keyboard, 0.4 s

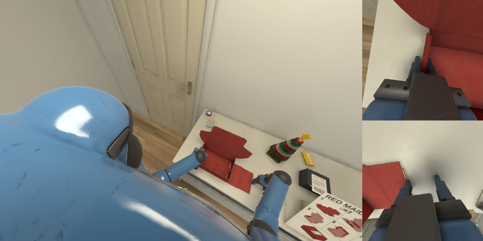R 516 900 133, -1 100 0, 87 1 -49, 61. L 147 889 360, 17 86 48, 87 10 -49, 17. Base. Camera 912, 0 80 60, 100 0 0

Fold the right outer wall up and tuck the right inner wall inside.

R> a7 r15 w4 i7 j13 L> x9
